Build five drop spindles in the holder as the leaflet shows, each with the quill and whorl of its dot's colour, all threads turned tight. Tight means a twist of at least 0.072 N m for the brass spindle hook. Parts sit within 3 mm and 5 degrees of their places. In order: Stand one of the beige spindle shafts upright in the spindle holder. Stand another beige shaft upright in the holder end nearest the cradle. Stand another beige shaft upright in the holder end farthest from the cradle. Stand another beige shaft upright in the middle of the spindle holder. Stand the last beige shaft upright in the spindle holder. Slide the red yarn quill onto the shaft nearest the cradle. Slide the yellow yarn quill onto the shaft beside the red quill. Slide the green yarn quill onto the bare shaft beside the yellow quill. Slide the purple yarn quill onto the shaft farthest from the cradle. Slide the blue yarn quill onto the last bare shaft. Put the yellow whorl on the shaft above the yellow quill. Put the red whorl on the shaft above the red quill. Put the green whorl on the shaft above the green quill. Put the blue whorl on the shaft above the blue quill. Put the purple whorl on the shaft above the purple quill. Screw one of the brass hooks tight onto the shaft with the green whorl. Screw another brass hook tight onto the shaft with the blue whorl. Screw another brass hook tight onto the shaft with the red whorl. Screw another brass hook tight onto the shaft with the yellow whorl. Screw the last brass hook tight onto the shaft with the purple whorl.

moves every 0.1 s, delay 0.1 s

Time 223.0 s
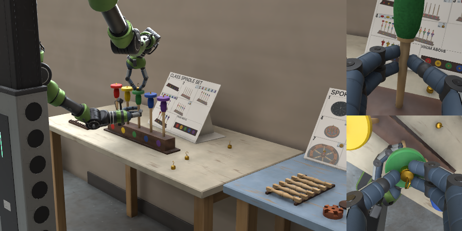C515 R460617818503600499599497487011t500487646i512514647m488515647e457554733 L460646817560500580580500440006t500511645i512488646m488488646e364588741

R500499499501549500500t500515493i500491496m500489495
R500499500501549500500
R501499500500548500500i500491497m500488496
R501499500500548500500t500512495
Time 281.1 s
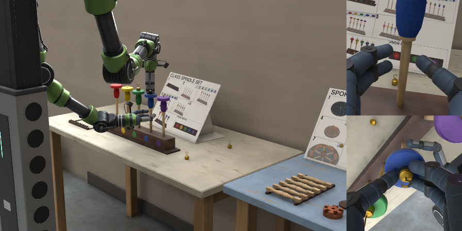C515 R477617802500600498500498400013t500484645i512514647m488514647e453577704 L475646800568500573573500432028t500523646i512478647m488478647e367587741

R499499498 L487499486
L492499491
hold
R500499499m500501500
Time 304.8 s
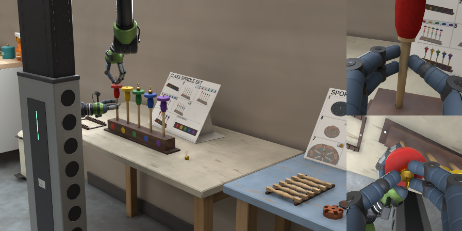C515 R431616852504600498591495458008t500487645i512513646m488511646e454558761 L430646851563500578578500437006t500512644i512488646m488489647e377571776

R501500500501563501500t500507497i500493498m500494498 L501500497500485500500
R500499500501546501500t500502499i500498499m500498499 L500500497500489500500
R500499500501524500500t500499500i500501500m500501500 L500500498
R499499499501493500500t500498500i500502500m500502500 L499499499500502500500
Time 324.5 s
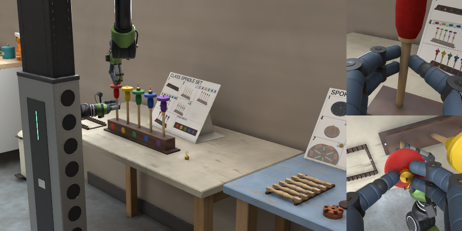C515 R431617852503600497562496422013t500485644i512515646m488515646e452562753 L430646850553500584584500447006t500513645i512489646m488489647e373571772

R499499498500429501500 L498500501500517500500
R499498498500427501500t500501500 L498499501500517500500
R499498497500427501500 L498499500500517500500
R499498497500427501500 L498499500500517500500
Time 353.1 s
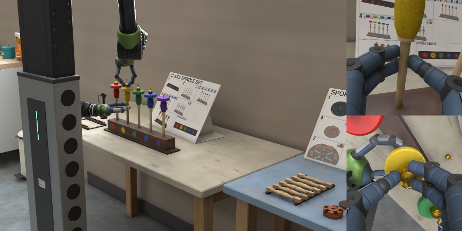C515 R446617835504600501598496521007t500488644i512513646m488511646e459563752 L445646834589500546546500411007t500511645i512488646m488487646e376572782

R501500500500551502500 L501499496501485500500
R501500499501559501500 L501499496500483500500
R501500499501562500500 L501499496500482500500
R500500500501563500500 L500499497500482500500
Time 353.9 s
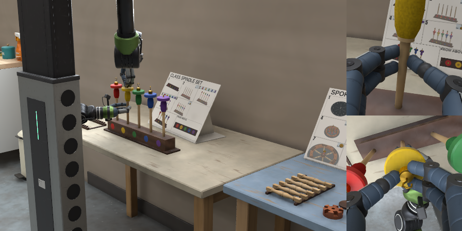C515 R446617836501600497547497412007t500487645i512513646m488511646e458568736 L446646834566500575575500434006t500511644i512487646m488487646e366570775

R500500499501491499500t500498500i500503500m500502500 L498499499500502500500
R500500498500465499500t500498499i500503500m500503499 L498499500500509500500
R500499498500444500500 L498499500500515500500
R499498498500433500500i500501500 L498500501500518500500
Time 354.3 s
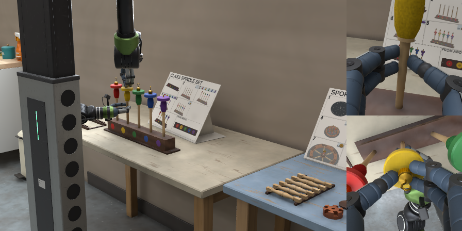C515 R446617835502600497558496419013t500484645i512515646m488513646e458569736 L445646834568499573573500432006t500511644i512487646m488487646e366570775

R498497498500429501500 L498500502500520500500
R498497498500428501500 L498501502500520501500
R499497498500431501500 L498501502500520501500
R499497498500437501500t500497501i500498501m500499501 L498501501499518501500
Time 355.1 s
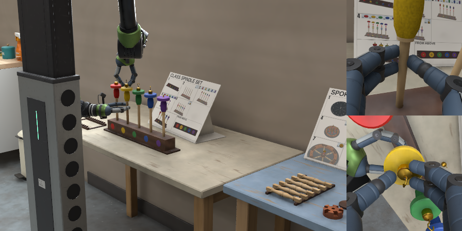C515 R446616835502600501592497538015t500481645i512514647m488513646e459562754 L445646834590500544544500410006t500511644i512487646m488487646e377572783

R501500499500556500500t500514495i500491496m500493497 L502499496501485500500
R500499500500567500500t500510496 L502499496500482500500
R500499500500571500500t500508498i500491497 L501499496500480500500
R500499501501572500500t500509497i500490496m500495498 L500499497500480500500t500490496
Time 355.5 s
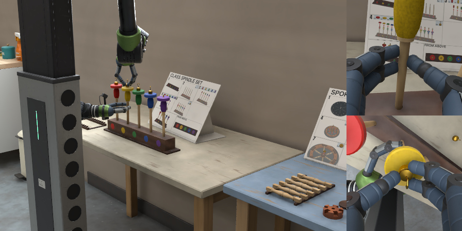C515 R446616835503600498597496475008t500487643i512513646m488510644e460565747 L446646834581500558558500419006t500511644i512487646m488487646e374571777

R500499501501569500500i500489496 L500500497500481500500
R501499501501563500500t500507497i500492497m500496499 L500500497500483500500
R500499501501546500500t500502499i500497499m500499500 L499501497500487500500
R500499500t500499500i500501500m500501500 L499501498
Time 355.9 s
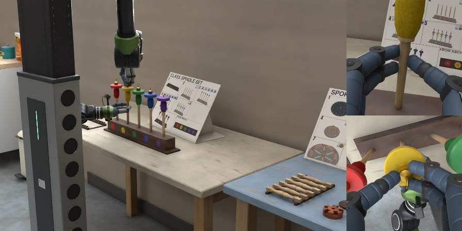C515 R446616836501600496549496413007t500487644i512513646m488509645e458568737 L446646834567499575575500433006t500511644i512488646m488487646e367570775

R499500499501493500500t500498500i500502500m500502500 L498500499500501500500
R499500497501465500500 L498499499500509500500
R499499497500444500500 L498499500500515500500
R499499497500433500500 L498500500500518500500
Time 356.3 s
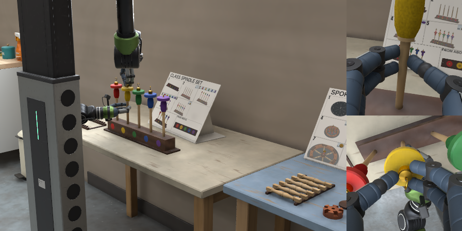C515 R446616836502600497558497418012t500484644i512515646m488512645e458568736 L445646834568499573573500432006t500511644i512488646m488487645e366570775

R499498498500428501500 L498500501500520501500
R498499498500427501500 L497501502500520501500
R498499498500429501500 L498500502500519501500
R498499497500436501500t500497501i500497500m500504501 L498500501500517500500
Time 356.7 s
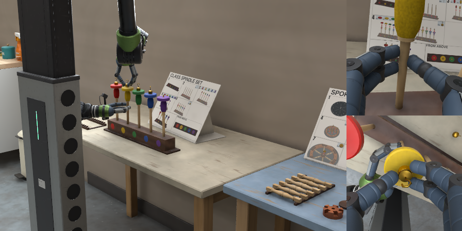C515 R446616835504600500599496488012t500484644i512515646m488512645e459565745 L445646834583500555555501417006t500511644i512488646m488488645e374571776

R499498497499453501500t500502500m500500501 L498500500500513500500
Rt500507498i500494498m500496499
R500499498499507501500t500512495i500491496m500491497 L500499498500498500500
R500499499500535500500t500506497i500494497m500496498 L502499497500490500500
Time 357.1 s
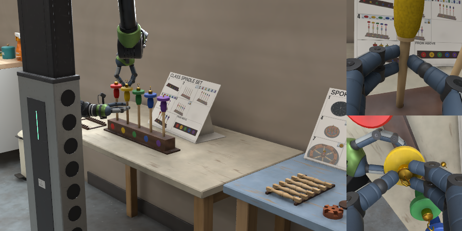C515 R446616835503600501592497538010t500486644i512514646m488511645e459562754 L445646834590500543543500410007t500511644i512488646m488488645e377572783

R500499500500556500500t500506498i500492497m500497499 L502499496500485500500
R500499500500567500500m500498500 L501499496500482500500
R500499500501572500500 L501499496500480500500
R500499500501572500500t500507498i500492497m500496499 L501499496500480500500
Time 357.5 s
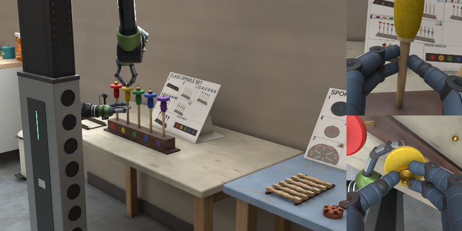C515 R446616835503600498597496475008t500486644i512513646m488510645e460565747 L445646834581500558558500419006t500511644i512488646m488488645e374571777

R500499500501569500500t500508497i500491497m500495498 L501499497500481500500
R501499501501563501500t500507498i500493498m500496499 L500500497500483500500
R500499501502545501500t500502499i500498499m500499499 L500501498500487501500
R500500501502527500500t500499500i500501500m500501500 L499501498500492501500
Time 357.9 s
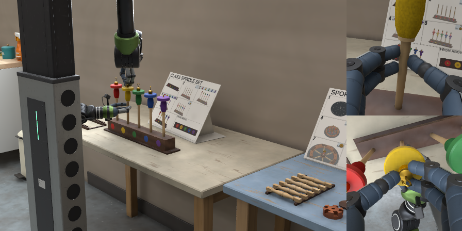C515 R446616836501600497549496413008t500487644i512513646m488509645e458568737 L446646834567499575575500433006t500511644i512488646m488488645e367570774

R500500499501512500500t500498500i500502500m500503500
Rm500502500
R500499498
hold
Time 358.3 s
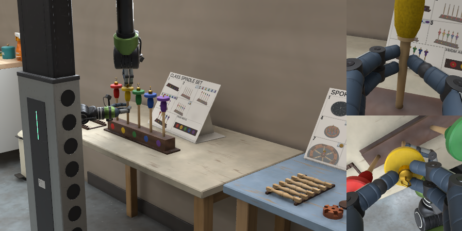C515 R446616836500600498534498406012t500484644i512515646m488512645e457569735 L446646834563500578578501437006t500511644i512488646m488488645e364570776

hold
R499499498499480499500 L499499499500505499500
R498500498499460499500 L498499500500510499500
R498499498499441499500 L498499501500516500500
R498500498500433500500 L498499501500519500500
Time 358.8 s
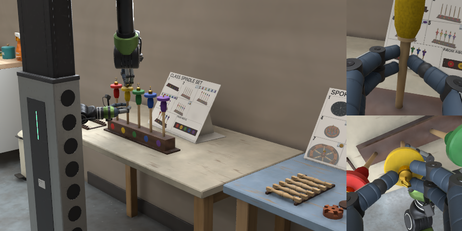C515 R446616836502600497551496414013t500484644i512515646m488512645e458568736 L445646834567500575575500433006t500511644i512488646m488488645e366570775

R499499498501428500500 L498500501500520501500
R499499498500428501500 L498501501500520500500i500511495m500509497
R499498498500430501500 L498500501500519500500
R499498498499437501500t500497501i500497500m500504501 L498500501500517500500
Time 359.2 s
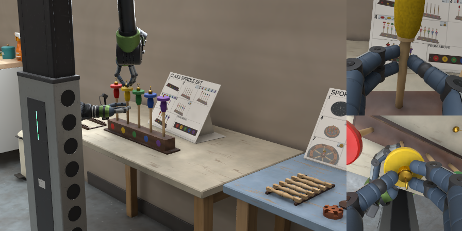C515 R446616835505600500598495479013t500484644i512515646m488512645e459566745 L445646834582500558558500418006t500511644i512488646m488488645e374571776

R499499498499454501500t500502500m500500501 L498500500500513501500
R499499498t500507498i500494498m500496499
R499499498500507500500t500513495i500491496m500491497 L500499498500498500500
R500499499500535500500t500507498i500495498m500495499 L501499497500490500500
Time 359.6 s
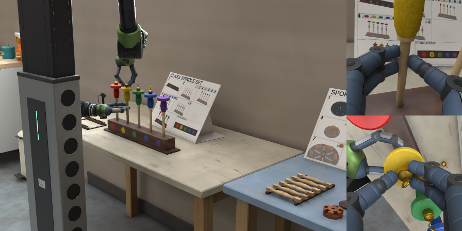C515 R445616835503600502592497538011t500485644i512513646m488513646e459562754 L445646834590500543543500410006t500512645i512488646m488488646e377572783

R501499499500556500500t500506498i500494498m500495499 L502499496501484500500
R501499500500567500500t500506498m500494498 L501499495501481500500
R500499500501571500500t500507498i500493498 L501499496501480500500
R500500501501572500500t500509496i500492497m500493497 L501499496500480500500
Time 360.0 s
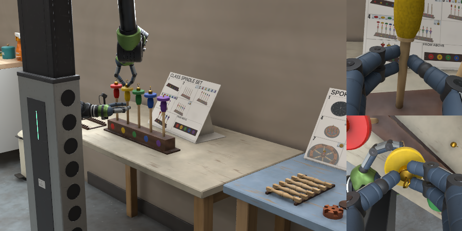C515 R446616835504600499599496485008t500486644i512512645m488511646e459565747 L445646834583500556556500417006t500511645i512488646m488488646e374571777

R500500501501569500500t500510496m500492497 L501499497500481500500
R500500501501563500500t500507497i500494498m500494498 L500500497500483500500
R500499501502546500500t500502499i500498499m500498499 L500500497500488500500
Rt500499500i500501500m500501500
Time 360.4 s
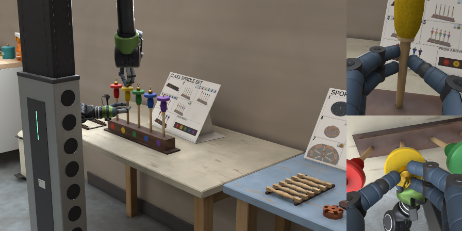C515 R446616836503600496556495417007t500487644i512512646m488511645e458568737 L445646834568500573573500432006t500511645i512488646m488488646e366570774

R499500499501492500500t500497500i500502500m500502500 L499499498500501500500
R499500497500465500500i500502500 L498499499500509500500
R499500497499444500500 L498499500500515500500
R499499497500433500500t500500501 L498500501500518500500
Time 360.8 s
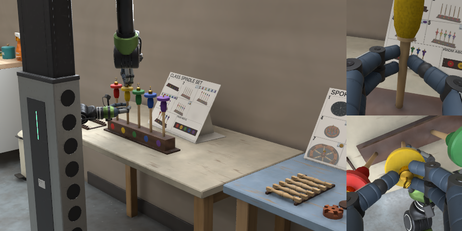C515 R446616836503600497551496414012t500484644i512514646m488514646e458568736 L445646834567500575575500433006t500511645i512488646m488488646e366570774

R498498498500428501500t500501500 L498501501500520500500
R498498498500427501500 L498501501500520500500
R498499498500430501500 L498500501500519500500
R499499497499437501500t500497501i500498501m500502501 L498500501500517501500
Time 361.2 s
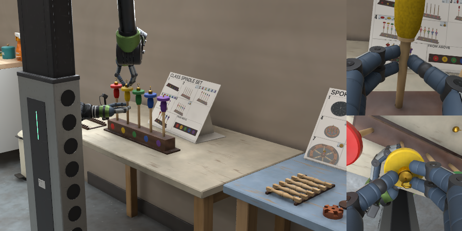C515 R446616835505600500598495479013t500484644i512514646m488513646e459565745 L445646834582500558558500418006t500511645i512488646m488488646e374571776

R499498497499454501500t500501500i500498500m500499500 L498499500500513501500
R499498497t500507498i500494498m500495498
R500499498499507501500t500513495i500491496m500490496 L500500498500498500500
R500499499500535500500m500491497 L501500497501490500500
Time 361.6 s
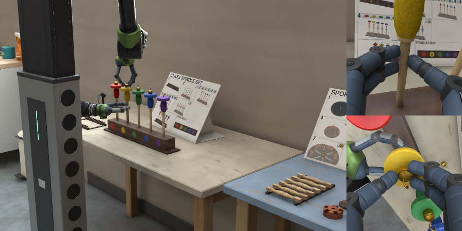C515 R445616835503600502593496538011t500485644i512513646m488513646e459562754 L445646834590500544544500410006t500512645i512488646m488488646e377572782

R501499500500556500500i500492497 L502499496501485500500
R500499500500567500500 L501499496501482500500
R500499500500571500500t500509497 L501499496500480500500
R500500501501572500500 L501499496500480499500
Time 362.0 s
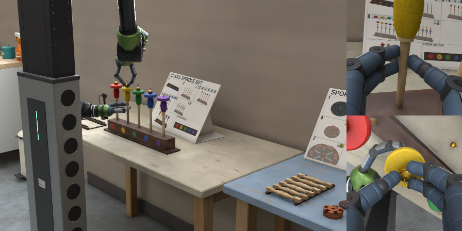C515 R446616835504600499599496485007t500487643i512511645m488511645e459565747 L445646834583500556556501417006t500511645i512488646m488488646e374571777

R500500500501569500500 L501499497500480499500
R500500501502563500500t500507497i500494498m500494498 L500500497500482500500
R500500500502545500500t500502499i500498499m500498499 L500500497500487501500
R500500500t500499500i500501500m500501500
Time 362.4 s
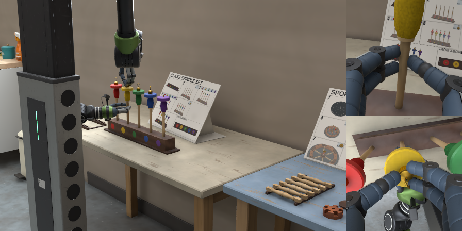C515 R446616836503600496555495417007t500487644i512511645m488511645e458568737 L445646834568499574574500432006t500511645i512488646m488488646e367570775

R500500499500492500500t500498500i500502500m500502500 L499499499500502500500
R499500498500466500500 L498499500500509500500
R499500497500444500500 L498499500500515500500t500490496m500510496
R499499497500434500500 L498500500500518500500
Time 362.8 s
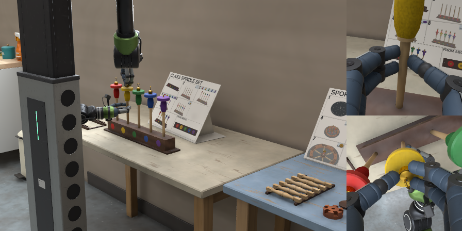C515 R446616836503600497551496414011t500485644i512513645m488514646e458568737 L445646834567500575575500433006t500511645i512488646m488488646e366570774

R498498498500428501500 L498500501500520500500
R498498498500428501500 L498501502500520500500
R499499498500430501500 L497501501500520500500
R499499497499437501500t500496502i500499501m500502501 L498500501500518500500
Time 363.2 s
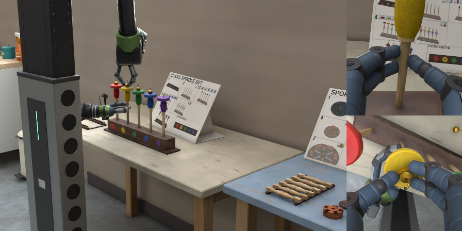C515 R446616835505600500598496479012t500485644i512514645m488514646e459565746 L445646834581500558558500419006t500512645i512488646m488488646e374571776

R499499497499454501500t500501500i500499500m500499500 L498499500500513501500
Rt500507498i500495499m500495499
R500499498500507500500t500513495i500491497m500490497 L500500498500498500500
R501499499500535500500t500509497i500493498m500493498 L501499497500490500500
